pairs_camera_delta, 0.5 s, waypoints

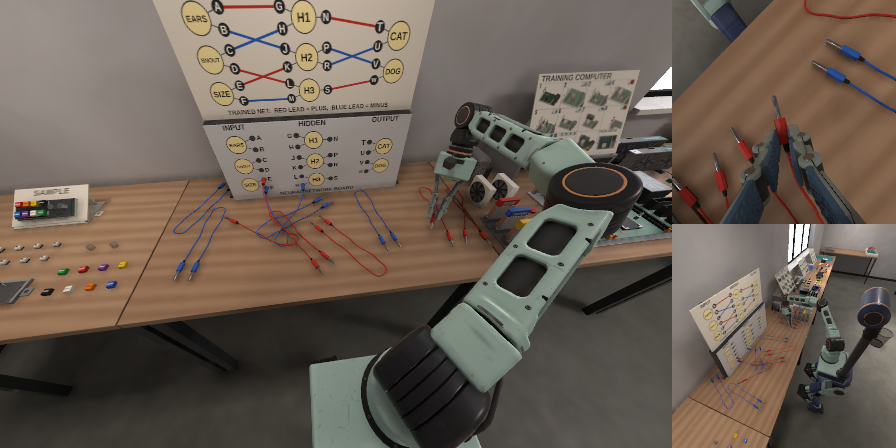R 319 -36 720, -16 88 45, -91 -31 28, 12. Base. Head -7 47. Camera 592, 0 -68 -73

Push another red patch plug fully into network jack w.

position x=-56 y=-45 z=+5 rotation rx=-0.7 ry=+32.0 rz=+35.1 grip=-12 | base forward=+0 left=+0 turn_left=+0.0 | head pan=+0.0 tilt=-0.1
